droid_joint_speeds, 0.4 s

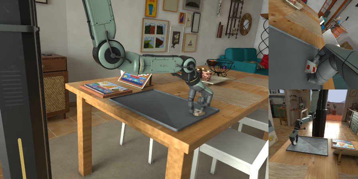R joints -2 6 83 1 -53 -1, 614 38 26, 0 0 -100, 100 5 0, 26, tips 19 25 149, 20 87 149, 8 53 80, -13 49 72. Torso joints 739. Base. Camera -23 -691 371, 36 89 -27, 93 -36 5

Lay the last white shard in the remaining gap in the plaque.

[-0.26, -0.12, 0.37, -0.36, -0.27, 0.60, 0.90, 0.000, 0.000, 0.000, 0.000, 0.000, 0.000, 0.000, 0.001, -0.007, 0.000, 0.003, -0.007, 0.000, 0.000, 0.000, 0.000]
